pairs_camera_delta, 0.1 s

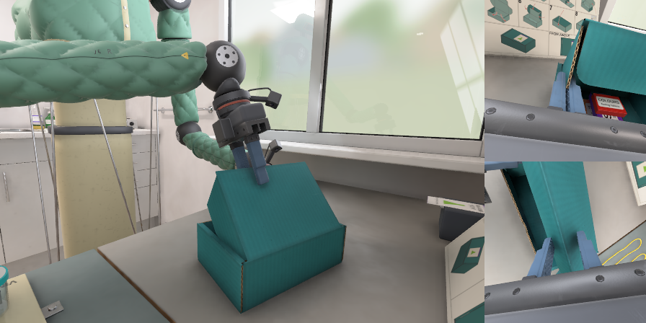R 22 30 423, 28 96 -1, 50 -15 -85, 36. L 130 78 513, 52 30 -80, -85 8 -52, 2. Base. Camera 1004, 2 -99 -17

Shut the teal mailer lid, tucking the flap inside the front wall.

R: position x=+1 y=+6 z=-3 rotation rx=+0.0 ry=+0.1 rz=+0.0 grip=-1 | L: position x=-1 y=-1 z=+0 rotation rx=-1.0 ry=+0.5 rz=+0.4 grip=+18 | base forward=+0 left=+0 turn_left=+0.0
